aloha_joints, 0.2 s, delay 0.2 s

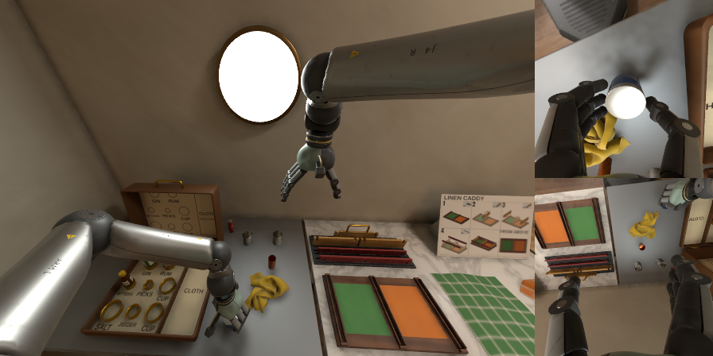R joints 139 12 -125 87 -71 48 68, 553 -92 479, 0 0 -100, 0 100 0, 126, tips 0 -75 145, 23 74 147, 0 74 147, -23 74 147. L joints 80 33 -116 112 -62 -19 52, 399 146 49, 0 -1 -100, 40 91 -1, 55, tips 0 40 145, 23 -31 147, 0 -33 147, -23 -32 147. Torso joints 860. Base. Head 3 33. Camera 145 6 787, 84 5 -54, 6 -100 0
[1.395, 0.574, -2.025, 1.948, -1.091, -0.339, 0.909, 0.44, 0.000, 0.040, 0.145, 0.023, -0.031, 0.147, 0.000, -0.033, 0.147, -0.023, -0.032, 0.147, 2.421, 0.209, -2.186, 1.516, -1.244, 0.843, 1.184, 1.00, 0.000, -0.075, 0.145, 0.023, 0.074, 0.147, 0.000, 0.074, 0.147, -0.023, 0.074, 0.147, 0.860, 0.000, 0.000, 0.000, 0.058, 0.569]

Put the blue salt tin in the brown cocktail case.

[1.395, 0.574, -2.025, 1.948, -1.091, -0.339, 0.909, 0.45, 0.000, 0.040, 0.145, 0.023, -0.023, 0.147, 0.000, -0.035, 0.147, -0.023, -0.023, 0.147, 2.421, 0.209, -2.186, 1.516, -1.244, 0.843, 1.184, 1.00, 0.000, -0.075, 0.145, 0.023, 0.074, 0.147, 0.000, 0.074, 0.147, -0.023, 0.074, 0.147, 0.860, 0.000, 0.000, 0.000, 0.058, 0.569]
